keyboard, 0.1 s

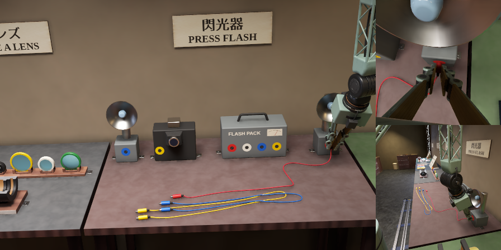R 530 893 1717, -14 89 44, 99 16 -1, 14. Camera 962, -2 42 91, 100 4 0

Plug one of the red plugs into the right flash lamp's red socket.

> z15
